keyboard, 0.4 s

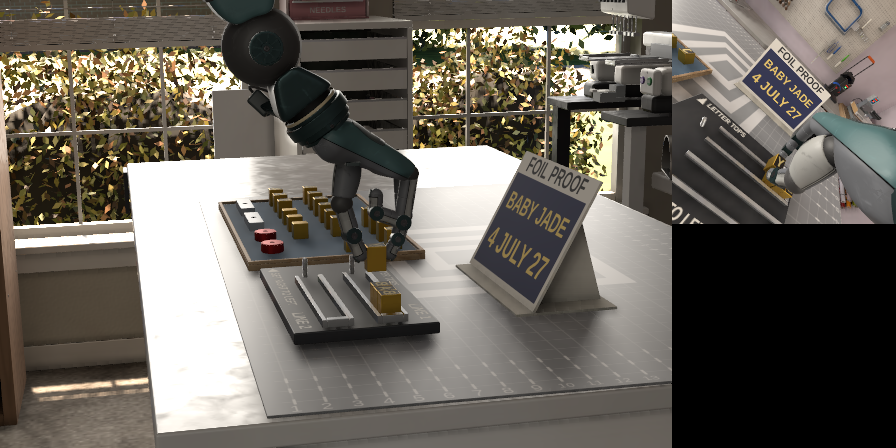R 36 271 1106, 0 100 0, 98 0 19, 7, tips 16 30 124, 16 60 125, 6 45 63. Base. Camera 348, 0 22 98, 100 2 0

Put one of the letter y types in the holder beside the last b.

> d1 f27 s1 i1 e1 x7
